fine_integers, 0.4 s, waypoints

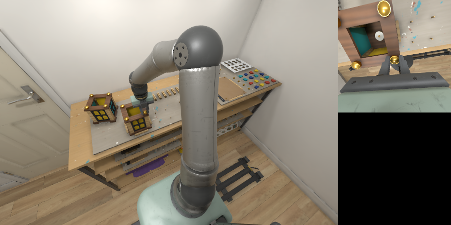R 496 32 171, 1 0 -100, -11 -99 0, 23. Base. Camera 2 116 727, 58 -29 -76, -44 -90 0
49553,3151,17078,-31360,1669,-79,2264,0,0,0

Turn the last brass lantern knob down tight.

49550,3163,16996,-27413,15368,-82,1701,1,2,0
